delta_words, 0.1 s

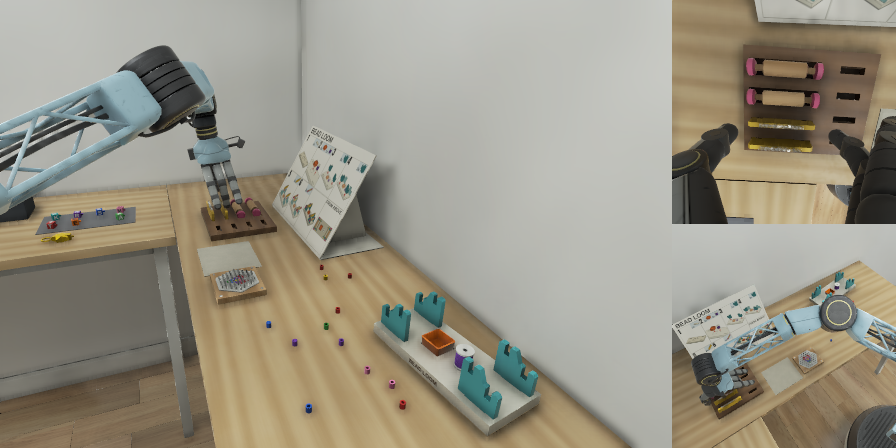R -343 443 1247, 12 99 5, 40 0 -92, 124, tips 0 -75 176, 30 123 158, 0 73 178, -30 124 158. Base. Camera 529, 1 40 92, 100 -2 0

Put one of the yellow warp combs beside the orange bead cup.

R down 6 open 1t500500500i500502498m500501500r500502497 B500500500
